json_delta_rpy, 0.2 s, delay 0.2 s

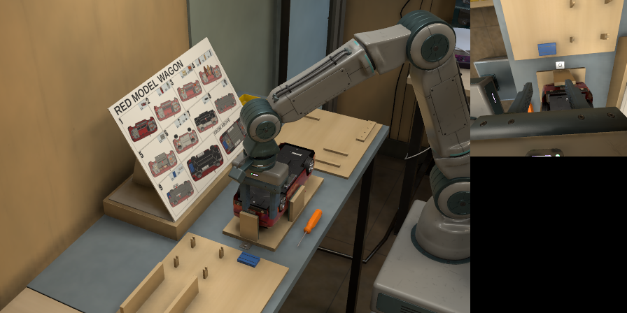R 422 278 123, 0 0 -100, 100 0 0, 55. Camera -48 1219 983, 40 -72 -57, -88 -48 -2

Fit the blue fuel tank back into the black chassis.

{"arm": {"position": {"x": 0.6, "y": 11.8, "z": -27.8}}}
